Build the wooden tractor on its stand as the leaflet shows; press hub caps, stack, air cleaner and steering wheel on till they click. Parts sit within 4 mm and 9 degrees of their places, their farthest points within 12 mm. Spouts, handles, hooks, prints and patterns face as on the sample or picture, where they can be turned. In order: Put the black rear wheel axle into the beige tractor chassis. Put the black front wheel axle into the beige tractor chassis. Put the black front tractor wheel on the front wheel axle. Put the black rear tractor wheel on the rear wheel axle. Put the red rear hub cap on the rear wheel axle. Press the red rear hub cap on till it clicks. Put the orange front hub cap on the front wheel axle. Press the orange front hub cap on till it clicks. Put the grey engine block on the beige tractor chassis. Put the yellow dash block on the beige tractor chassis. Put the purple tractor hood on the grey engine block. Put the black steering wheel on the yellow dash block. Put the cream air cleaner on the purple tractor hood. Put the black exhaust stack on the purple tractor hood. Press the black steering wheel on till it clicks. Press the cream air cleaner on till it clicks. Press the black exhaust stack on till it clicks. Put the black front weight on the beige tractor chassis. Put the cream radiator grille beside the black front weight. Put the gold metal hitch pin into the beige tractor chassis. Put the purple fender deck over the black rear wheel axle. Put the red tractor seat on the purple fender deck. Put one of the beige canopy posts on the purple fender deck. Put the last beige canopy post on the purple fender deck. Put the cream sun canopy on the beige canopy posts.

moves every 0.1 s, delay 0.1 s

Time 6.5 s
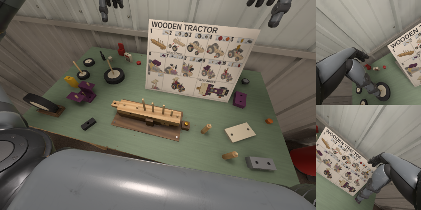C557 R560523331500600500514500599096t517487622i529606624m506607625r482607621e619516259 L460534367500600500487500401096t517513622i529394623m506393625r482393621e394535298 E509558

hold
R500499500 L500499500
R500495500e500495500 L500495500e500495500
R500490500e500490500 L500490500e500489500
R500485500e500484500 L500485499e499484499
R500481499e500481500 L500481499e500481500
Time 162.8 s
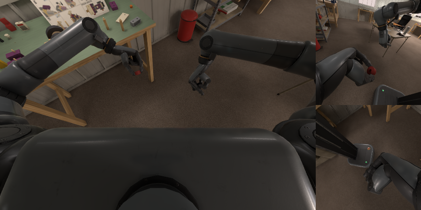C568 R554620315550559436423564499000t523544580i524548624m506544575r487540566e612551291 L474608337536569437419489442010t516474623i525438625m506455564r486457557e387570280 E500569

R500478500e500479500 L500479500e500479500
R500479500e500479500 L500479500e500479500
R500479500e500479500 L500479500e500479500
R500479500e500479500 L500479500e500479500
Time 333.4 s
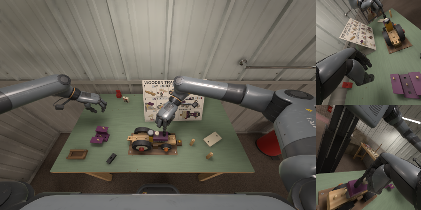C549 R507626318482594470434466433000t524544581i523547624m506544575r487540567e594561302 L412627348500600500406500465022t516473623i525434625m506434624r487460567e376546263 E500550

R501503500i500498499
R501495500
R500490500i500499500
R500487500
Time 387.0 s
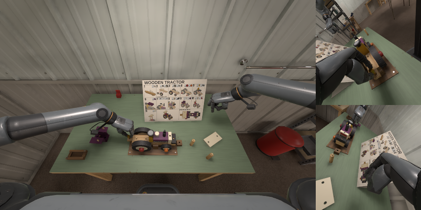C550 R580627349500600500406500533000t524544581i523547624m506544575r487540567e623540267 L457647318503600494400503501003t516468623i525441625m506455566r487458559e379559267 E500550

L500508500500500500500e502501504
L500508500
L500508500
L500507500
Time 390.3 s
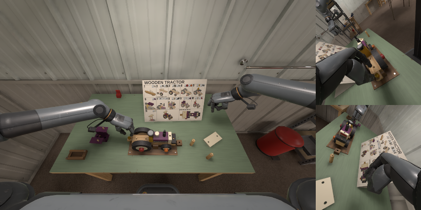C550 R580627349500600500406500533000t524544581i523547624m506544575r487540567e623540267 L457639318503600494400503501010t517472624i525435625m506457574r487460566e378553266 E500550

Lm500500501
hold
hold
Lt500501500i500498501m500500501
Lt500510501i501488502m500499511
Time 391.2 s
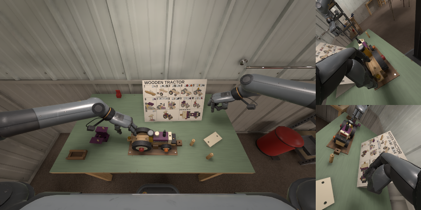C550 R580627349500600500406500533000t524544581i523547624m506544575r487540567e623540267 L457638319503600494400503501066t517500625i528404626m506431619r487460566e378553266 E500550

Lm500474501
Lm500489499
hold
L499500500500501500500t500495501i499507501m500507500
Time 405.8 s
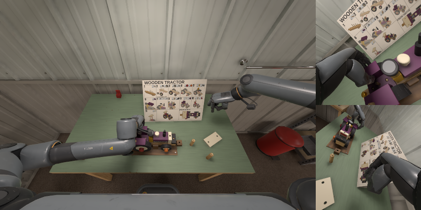C550 R580627349500600500406500533000t524544581i523547624m506544575r487540567e623540267 L474643326500600498498498400032t517477623i526428625m506428625r486457557e390585268 E500550

R500500490 L500499500t501500500i500501500m500501500
R500500481 Lt500501500i500499500m500499500
R500499475 Lt500501500i500498500m500498500
R500499473 Lt500501500i500498500m500498500
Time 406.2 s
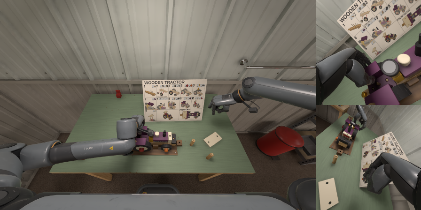C550 R580627343500600500406500533000t524544581i523547624m506544575r487540567e624538264 L474643326500600498498498400035t517479623i526427625m506427625r486457557e390585268 E500550

R500500476 Lt500502500i500497500m500497500
R500500483 Lt500505500i500496500m500496500r500501504
R500500491 Lt500504500i500497500m500497500r500501505
R500501496 L500498500r500501505
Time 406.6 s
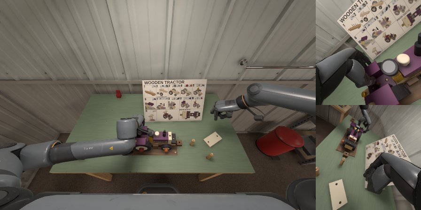C550 R580627335500600500406500533000t524544581i523547624m506544575r487540567e625534257 L474643326500600498498498400042t517482623i526423625m506423625r487458559e390585268 E500550

L500495500r500501505
L499488500r500501504
R500499500 L499481500r500501503
L500478500e497489506
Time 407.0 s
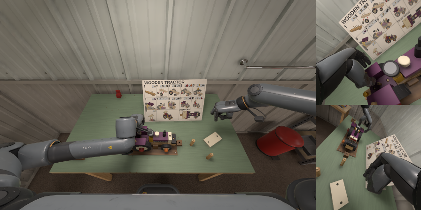C550 R580627334500600500406500533000t524544581i523547624m506544575r487540567e625534256 L474639326500600498498498400044t517483623i526422625m506422625r487459565e389585268 E500550

L500478500r500500501
L500481500r500500501
L500484500
L500490500
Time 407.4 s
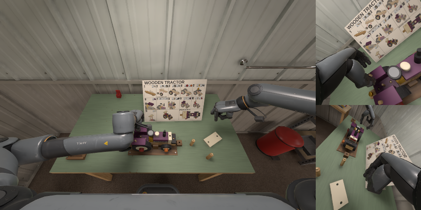C550 R580627334500600500406500533000t524544581i523547624m506544575r487540567e625534256 L474630326500600498498498400044t517483623i526422625m506422625r487460567e388580270 E500550

L500494500
L500497500
hold
hold
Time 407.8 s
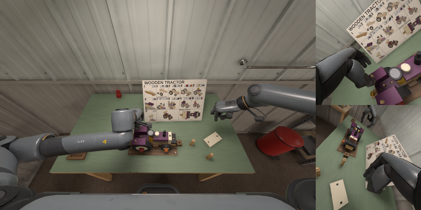C550 R580627334500600500406500533000t524544581i523547624m506544575r487540567e625534256 L474628326500600498498498400044t517483623i526422625m506422625r487460567e388580271 E500550

hold
B501500506
B503500517
B504500531
R498500502 L498500501 B506500543
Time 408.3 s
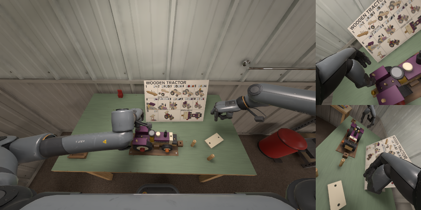C549 R580627334499600500406499533000t524544581i523547624m506544575r487540567e625534255 L474628326500600498498498400044t517483623i526422625m506422625r487460567e388580272 E500550

B508500553
R498500501 L498500500 B509501561
B510501568
R499500500 L499500500 B511501573
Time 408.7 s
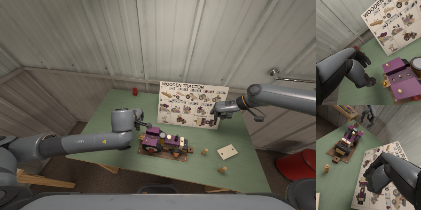C550 R579627334499600500406500533000t524544581i523547624m506544575r487540567e626534252 L474628326500600498498498400044t517483623i526422625m506422625r487460567e389580273 E500550

B512501577
B512501579
B512501579
B512501576
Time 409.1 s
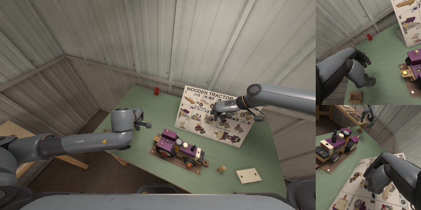C550 R579627334499600500406500533000t524544581i523547624m506544575r487540567e625534256 L474628326500600498498498400044t517483623i526422625m506422625r487460567e388579270 E500550

B511501572
B510501566
B508501558
B507501549
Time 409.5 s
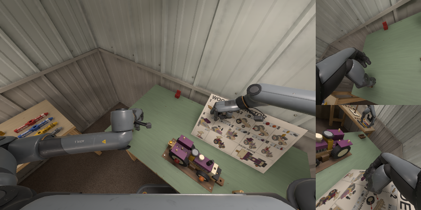C550 R579627334500600499406500533000t524544581i523547624m506544575r487540567e625534256 L474628326500600498498498400044t517483623i526422625m506422625r487460567e388579270 E500550

B506501538
R501500499 L501500499 B505500527
R502500499 B502500514
R502500498 L502500500
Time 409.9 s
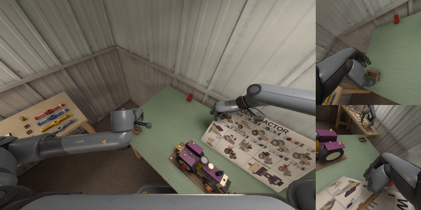C550 R580627334500600500406500533000t524544581i523547624m506544575r487540567e626534255 L474628326500600498498498400044t517483623i526422625m506422625r487460567e388579271 E500550

L502499499
hold
hold
R500500501
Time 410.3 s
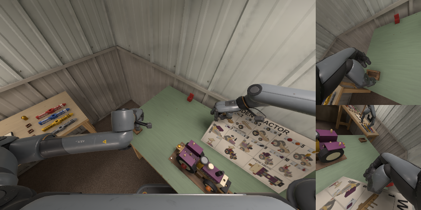C550 R580627334499600500406500533000t524544581i523547624m506544575r487540567e625534256 L474628326500600498498498400044t517483623i526422625m506422625r487460567e388580271 E500550

hold
hold
hold
hold
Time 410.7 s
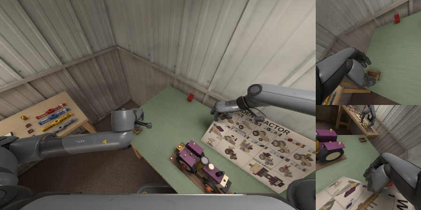C550 R580627334500600500406500533000t524544581i523547624m506544575r487540567e625534256 L474628326500600498498498400044t517483623i526422625m506422625r487460567e388580271 E500550

hold
hold
hold
Ri500501500
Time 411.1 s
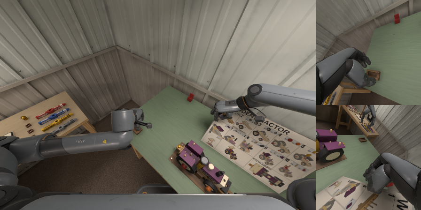C550 R580627334500600500406500533000t524544581i523547624m506544575r487540567e625534256 L474628326500600498498498400044t517483623i526422625m506422625r487460567e388580271 E500550

Rt500500507i501508503
Rt498493526i503528505
Rt495470540i504545502
Rt494447532i505546497
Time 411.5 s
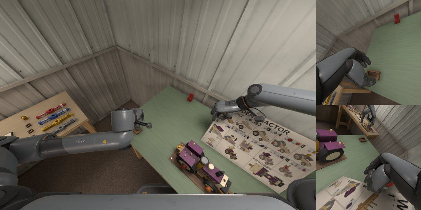C550 R580627334500600500406500533000t523541599i525566628m506544575r487540567e625534256 L474628326500600498498498400044t517483623i526422625m506422625r487460567e388580271 E500550

Rt496453514i503530495
Rt498472500
Rt499489498
hold
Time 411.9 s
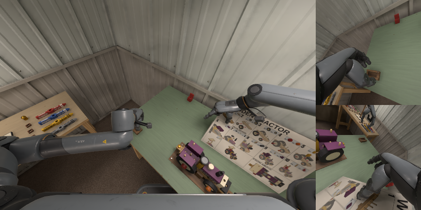C550 R580627334500600500406500533069t517488622i529605624m506544575r487540567e625534256 L474628326500600498498498400044t517483623i526422625m506422625r487460567e388580271 E500550

hold
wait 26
R493498504501501500500t500505502i499493502 L494500502
R485497508503502500500t500511502i499487501 L485500506500501500500
R473495516505504499500t500513501i499485501 L472500511500502500500
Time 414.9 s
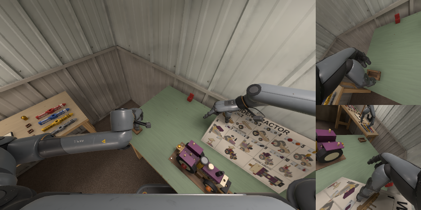C550 R578627335499600501406499534065t517490623i529601625m506544575r487540567e625534256 L472628327500600498497498400044t517483623i526422625m506422625r487460567e387579270 E500550

R464493522507506498500t500512500i499490500 L460499515501503500500
R462492529509507497500t500510500i499490500 L453499518501504500500
R466492533511508497500t500512500i499490500 L451499519501504500500e480460476
R475493538512509497500t500504500i500498500 L451499519500503499500e485461478
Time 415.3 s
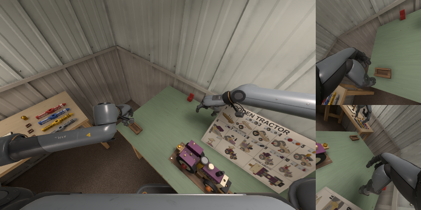C550 R564624346503599511409498542041t517506624i527584625m506544575r487540567e624536262 L456628334499600499492499400045t517483623i526422625m506422625r487460567e379568262 E500550

R484495541513510497500t500508500i500495500m500500498r500500498 L452499520500503499500e490464482
R494497546513510496500t500502500i500498500m500501500r500500499 L452499520501503500500
R501499549513510495500t500502500m500500501r500500501 L452499519501503500500
R507500553514511494500i500497500m500500501r500500501 L456500517501503500500
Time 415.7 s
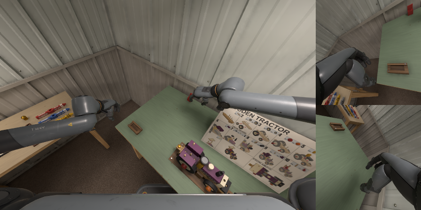C550 R558622367513595529417494555032t517513624i526579625m506544575r487540566e621545273 L432627343500600499487499401045t517483623i526422625m506422625r487460567e374550252 E500550

R510502553514512494500t500506500i499492499m500500498r500500499 L464500515501503500500
R511506552513511493500t500501500i500499500m500500499r500499500 L475499510
R511510549512510493500i500503500m500500501r500500501 L485499506500501500500
R511517546512510493500r500500501 L493500503
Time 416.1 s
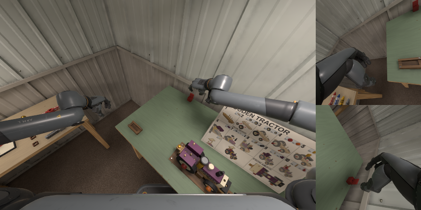C550 R562624389527587542426491566029t517515624i526577625m506544574r487540567e614559282 L420627347500600500484500401045t517483623i526422625m506422625r487460567e374545250 E500550

R511524542511509493500m500500501
R510533538509509493500
R510539534508508494500
R509540528506506494500
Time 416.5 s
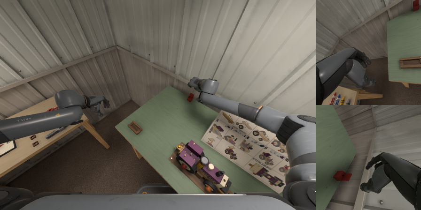C550 R566636406539578549433487573031t517514624i526579625m506544575r487540567e601577288 L419627347500600500484500401045t517483623i526422625m506422625r487460567e374545250 E500550

R508537522505505495500
R506527515504504497500
R504518508502503498500
R503508504
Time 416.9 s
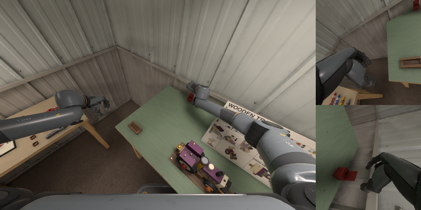C550 R568648414546573551437487576031t517514624i526579625m506544575r487540567e589588291 L419627347500600500484500401045t517483623i526422625m506422625r487460567e374545250 E500550

R502502501501500499500
hold
hold
R500500500
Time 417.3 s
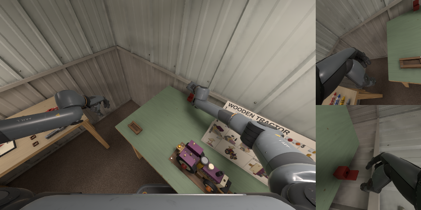C550 R568648414546572551437487576031t517514624i526579625m506544575r487540567e588589291 L419627347500600500484500401045t517483623i526422625m506422625r487460567e374545250 E500550

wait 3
R500502500
R500504500
R500508500
R501512500t500503500i500497500
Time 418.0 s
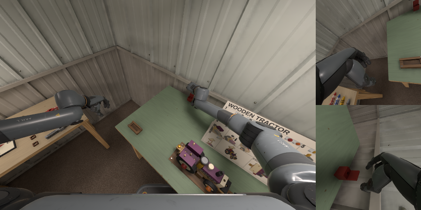C550 R568649414546572551437487576031t517514624i526579625m506544575r487540567e587589291 L419627347500600500484500401045t517483623i526422625m506422625r487460567e374545250 E500550

R500515499t500505499i500496499m500500499r500500499
R500516499t500502500i500498500m500500499r500500499
R500513500m500499500r500501500
R500509500m500500501r500500501
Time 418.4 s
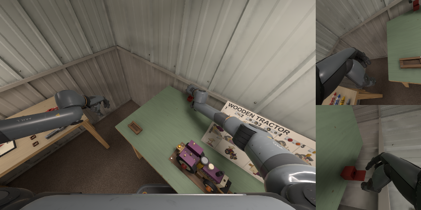C550 R568656414546572551437487576026t517517624i526576625m506544575r487540566e581593291 L419627347500600500484500401045t517483623i526422625m506422625r487460567e374545250 E500550

hold
hold
hold
Rt500506500i500494500
Rt500512500i499488500
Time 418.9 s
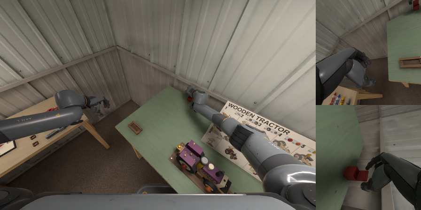C550 R568657414546572551437487576027t517517624i526576625m506544575r487540567e580594291 L419627347500600500484500401045t517483623i526422625m506422625r487460567e374545250 E500550

R500500500t500505499i500496499m500500499r500500499
Ri500498500
Rt501505498i500493498
Rt501511498i499487497m500500497r500500497
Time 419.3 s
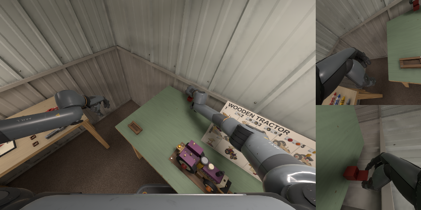C550 R568657414546572551437487576019t517522623i526571625m506544575r487540566e580594291 L419627347500600500484500401045t517483623i526422625m506422625r487460567e374545250 E500550

Rt501515497i499485496
Rm500500497r500500497
Rm500500497r500500497
Rt503514497m500500497r500500497
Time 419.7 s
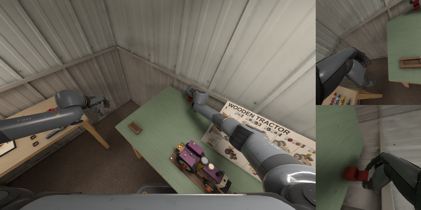C550 R568657414546572551437487576017t515523623i525569625m506544572r487540563e580594291 L419627347500600500484500401045t517483623i526422625m506422625r487460567e374545250 E500550

Rm500500497r500500497
hold
Rt504514497m500500497r500501497
hold
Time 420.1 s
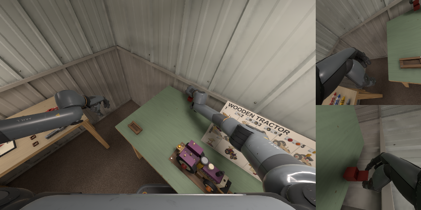C550 R568657414546572551437487576017t515523623i525569625m506544568r487540560e580594291 L419627347500600500484500401045t517483623i526422625m506422625r487460567e374545250 E500550

Ri499486496m500500497
R500499500m500500497r500501499
R500497500
R500493500e508494501
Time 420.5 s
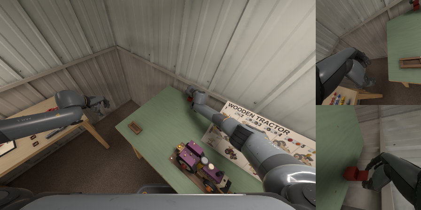C550 R568657414546572551437487576017t516523623i525569625m506544564r487542557e581594291 L419627347500600500484500401045t517483623i526422625m506422625r487460567e374545250 E500550

R500489499e512491501
R501480498e519488499
R500469496e526483498
R500460493e532477497
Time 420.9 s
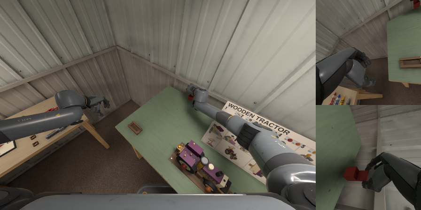C550 R568651414546572551437486576017t516523623i525569625m506544563r487542557e585591291 L419627347500600500484500401045t517483623i526422625m506422625r487460567e374546250 E500550

R500453490e533473496
R500450489e530472496
R499448489e526470496
R499448490e523469496
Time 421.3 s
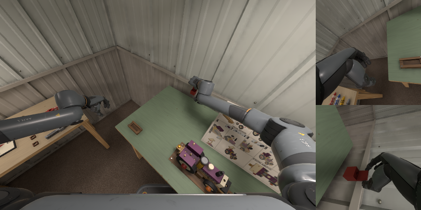C550 R568628409546572551437487576017t516523623i525569625m506544563r487542557e602577289 L419627347500600500484500401045t517483623i526422625m506422625r487460567e374546250 E500550

R500448490e520469496
R500448490e517471495
R500448490e514470496
R500448490
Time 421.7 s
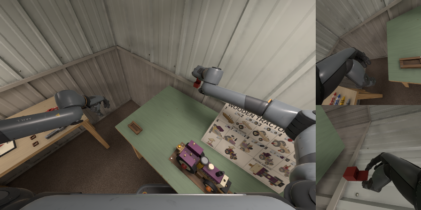C550 R568609405546572551437487576017t516523623i525569625m506544563r487542557e608567287 L419627347500600500484500401045t517483623i526422625m506422625r487460567e374545250 E500550

R500448490
R499452490
R499458491
R500469494
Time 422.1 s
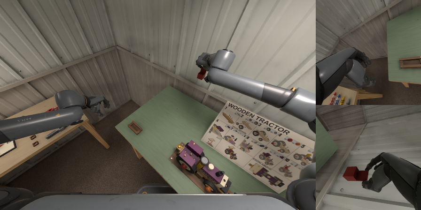C550 R568588401546572551437487576017t516523623i525569625m506544563r487542557e613556285 L419627347500600500484500401045t517483623i526422625m506422625r487460567e374546250 E500550

R501479496
R500489498
R500496500
hold
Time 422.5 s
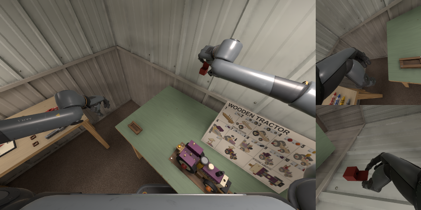C550 R568580399547572551437487576017t516523623i525569625m506544563r487542557e614551284 L419627347500600500484500401045t517483623i526422625m506422625r487460567e374546250 E500550

hold
hold
B499500497
B496500489
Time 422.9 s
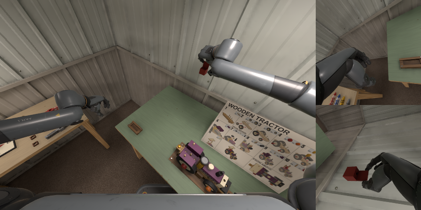C550 R568580399547572551437487576017t516523623i525569625m506544563r487542557e614551284 L419627347500600500484500401045t517483623i526422625m506422625r487460567e374546250 E500550

B492500476
R502499498 L501499499 B488500463
R503498497501500500500 L503498498 B485501451
R503499497 B481501442
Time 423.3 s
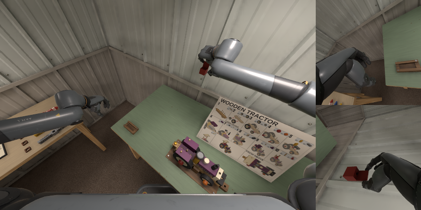C550 R569580399547572551437487576017t516523623i525569625m506544563r487542557e614551283 L420627347500600500484500401045t517483623i526422625m506422625r487460567e374546250 E500550

L502499499 B478501435
R501499498 B476502430
L499500500 B475502423
R500499499500501500500 B474502421
